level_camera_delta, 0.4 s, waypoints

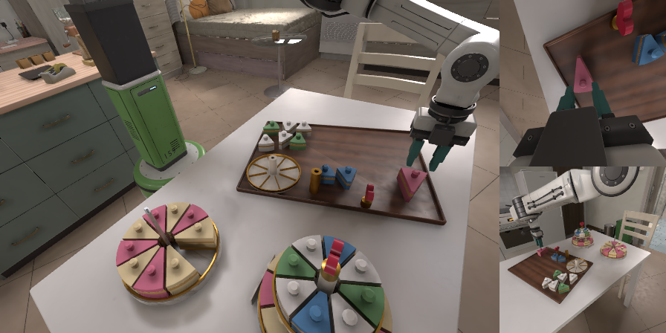R 366 387 410, -1 100 0, -88 0 48, 34. Base. Camera 484, -7 66 75, 99 10 0

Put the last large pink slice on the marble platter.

R499525501500500500500 B500500500
